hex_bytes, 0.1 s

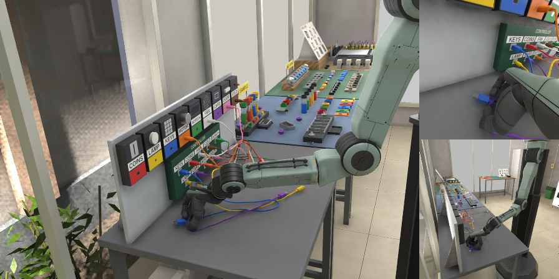R -132 701 1068, -45 88 -14, -30 0 95, 16, tips 22 32 129, 23 81 130, 8 52 89, -13 49 80. Base. Camera 1550, -3 36 93, 100 8 0

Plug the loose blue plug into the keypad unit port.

8238027EA800800800D2E8057F27F7800800800800800800800800800800800800
